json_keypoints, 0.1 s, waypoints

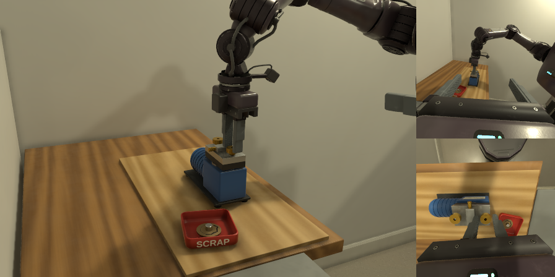R 572 -208 152, 0 0 -100, -3 100 0, 31. L 513 173 334, -3 -99 -10, -100 2 7, 110. Base. Camera 963 470 434, -42 -85 -33, -90 44 1
{"right": {"points": [571.7, -207.5, 271.9, 572.3, -233.7, 152.0, 570.9, -182.3, 151.8]}, "left": {"points": [516.6, 292.6, 346.1, 447.9, 174.9, 338.6, 577.5, 171.7, 329.0]}, "base": [0.0, 0.0, 0.000]}

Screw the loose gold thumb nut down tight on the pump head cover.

{"right": {"points": [570.8, -207.4, 272.6, 577.6, -232.9, 152.7, 563.7, -183.3, 152.4]}, "left": {"points": [516.6, 292.9, 346.1, 448.1, 175.1, 338.4, 577.7, 172.0, 329.0]}, "base": [0.2, -0.1, 0.000]}
